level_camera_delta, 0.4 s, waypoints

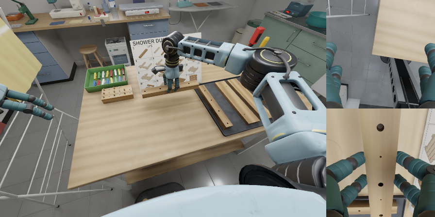R 40 430 470, 0 100 1, -26 0 97, 33, tips 19 -24 130, 19 25 131, -19 24 131, -19 -25 131. L -391 280 172, 0 100 0, 90 0 44, 112, tips 19 66 131, 19 -66 131, -19 -66 131, -19 66 131. Base. Head -14 53. Camera 552, 0 80 60, 100 0 0

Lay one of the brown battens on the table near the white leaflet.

R503498498500500500485t500530486i500456474m500456474r500543475 L503498498500500500500 B502501511
